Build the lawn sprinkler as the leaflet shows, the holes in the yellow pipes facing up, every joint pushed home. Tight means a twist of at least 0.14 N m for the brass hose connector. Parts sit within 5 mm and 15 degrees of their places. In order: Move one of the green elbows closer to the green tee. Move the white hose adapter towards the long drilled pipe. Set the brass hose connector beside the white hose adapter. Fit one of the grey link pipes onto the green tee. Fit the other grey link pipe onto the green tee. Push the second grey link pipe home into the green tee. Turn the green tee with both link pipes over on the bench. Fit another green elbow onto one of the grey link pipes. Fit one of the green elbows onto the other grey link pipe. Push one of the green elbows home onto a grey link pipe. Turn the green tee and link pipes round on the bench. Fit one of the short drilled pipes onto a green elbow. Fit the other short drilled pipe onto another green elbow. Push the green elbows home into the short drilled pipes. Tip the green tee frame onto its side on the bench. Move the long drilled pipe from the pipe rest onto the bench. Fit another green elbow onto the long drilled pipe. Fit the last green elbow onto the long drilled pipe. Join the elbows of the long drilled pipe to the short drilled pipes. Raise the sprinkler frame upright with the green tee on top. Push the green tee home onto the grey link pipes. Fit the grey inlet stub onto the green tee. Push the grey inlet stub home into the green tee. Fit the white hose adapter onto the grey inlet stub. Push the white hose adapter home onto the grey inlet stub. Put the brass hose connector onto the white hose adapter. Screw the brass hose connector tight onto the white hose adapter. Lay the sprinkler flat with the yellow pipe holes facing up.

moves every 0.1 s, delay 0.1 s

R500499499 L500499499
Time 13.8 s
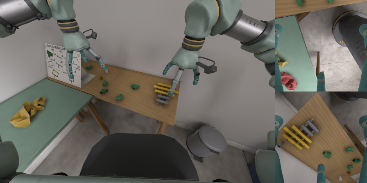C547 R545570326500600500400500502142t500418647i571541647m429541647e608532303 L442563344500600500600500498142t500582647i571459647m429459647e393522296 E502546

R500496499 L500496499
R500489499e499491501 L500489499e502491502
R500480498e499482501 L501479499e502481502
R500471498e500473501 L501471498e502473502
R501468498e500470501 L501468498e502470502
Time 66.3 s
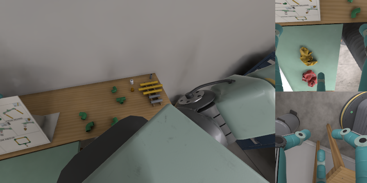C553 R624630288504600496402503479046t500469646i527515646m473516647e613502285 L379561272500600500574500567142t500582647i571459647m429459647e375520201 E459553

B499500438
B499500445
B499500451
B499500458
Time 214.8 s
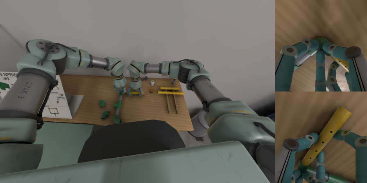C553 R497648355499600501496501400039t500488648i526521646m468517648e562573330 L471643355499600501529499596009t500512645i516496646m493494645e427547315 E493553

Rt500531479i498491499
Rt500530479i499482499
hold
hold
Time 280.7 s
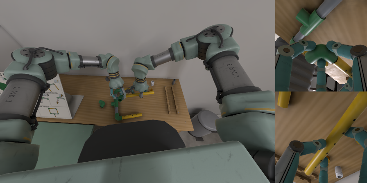C554 R506633337501600497486503599057t500503640i542531647m458533646e568541330 L472634335511594467511532594026t500520646i517490646m479489646e417551311 E493553

hold
hold
L500499499499500499500
L501499499
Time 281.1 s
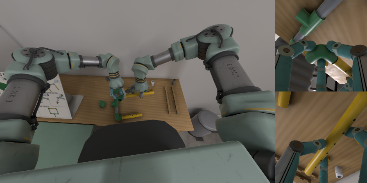C554 R506633337501600497486503599057t500503640i542531647m458533646e568541329 L472634335511594467512532594026t500520646i517490646m479489646e417551311 E493553

L503499499
L505498500
L507498500
L508498500
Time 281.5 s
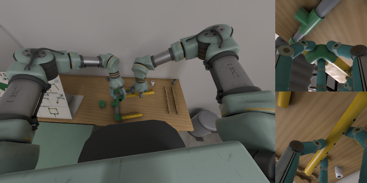C554 R506633337501600497486503599057t500503640i542531647m458533646e568541329 L473634336512593466512533594026t500520646i517490646m479488646e418552311 E493553

L508498499
L507498499t499488494i481507490m521512488
hold
hold
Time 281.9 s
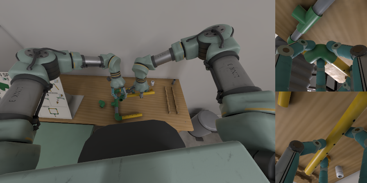C554 R507633337501600497486503599056t500503640i542531647m458533646e568541329 L474634336512593466512533594027t500520645i518490646m481488646e419552312 E493553

hold
hold
L503498499
L504498499
L506498499
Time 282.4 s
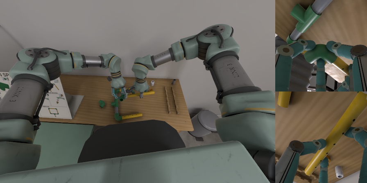C554 R507633337501600497486503599056t500503640i542531647m458533646e568541329 L475634336512593466512533594027t500520645i518490646m481488646e419552312 E493553

L506498499
L506498499
L507498499t499488495i479506490
L507498499
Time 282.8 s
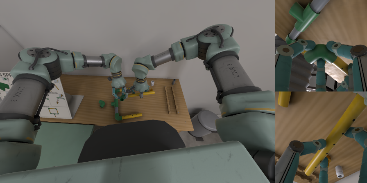C554 R507633337501600497486503599057t500503640i542531647m458533646e568541329 L476634336511593466511533594027t500520645i518490646m481488646e420552312 E493553

L508498499
hold
hold
L503498498t499488495m519514489
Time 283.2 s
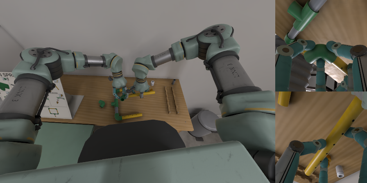C554 R507633337501600497487503599057t500503640i541531647m457533646e568541329 L476634336511593466511533594027t500520645i518489646m481487646e421552312 E493553

L500498498
L497498497
L496498497
hold
